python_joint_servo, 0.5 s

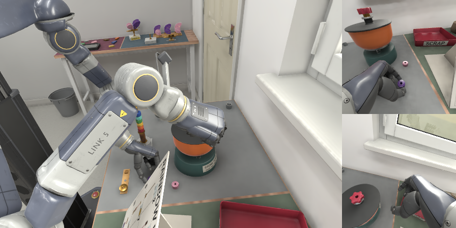R joints 32 62 -57 95 46 -81 51, 570 -77 244, 0 37 -93, 100 0 0, 29, tips 15 16 124, 15 77 125, 7 44 74, -10 40 66, -21 39 59. L joints 44 23 -112 103 -20 -70 107, 394 -47 15, 17 -47 -87, -94 -34 0, 13, tips 16 -26 124, 16 -63 126, 6 -44 74, -10 -40 66, -22 -39 60. Torso joints 550. Base. Camera 562 -464 585, -15 80 -58, 99 13 -8
right.servo_j([0.555, 1.074, -0.996, 1.657, 0.807, -1.410, 0.883])
right.gripper.move(0.029)
right.move_thumb(0.015, 0.016, 0.124)
right.move_index(0.015, 0.077, 0.125)
right.move_middle(0.007, 0.044, 0.074)
right.move_ring(-0.010, 0.040, 0.066)
right.move_little(-0.021, 0.039, 0.059)
left.servo_j([0.763, 0.394, -1.949, 1.803, -0.344, -1.230, 1.872])
left.gripper.move(0.013)
left.move_thumb(0.016, -0.026, 0.124)
left.move_index(0.016, -0.063, 0.126)
left.move_middle(0.006, -0.044, 0.074)
left.move_ring(-0.010, -0.040, 0.066)
left.move_little(-0.022, -0.039, 0.060)
torso.move(0.550)
base.move(0.000, 0.000, 0.000)

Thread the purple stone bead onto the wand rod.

right.move_index(0.015, 0.076, 0.125)
right.move_ring(-0.010, 0.040, 0.065)
left.gripper.move(0.000)
left.move_thumb(0.016, -0.039, 0.121)
left.move_index(0.017, -0.049, 0.122)
left.move_middle(0.006, -0.044, 0.071)
left.move_ring(-0.010, -0.040, 0.063)
left.move_little(-0.021, -0.039, 0.057)
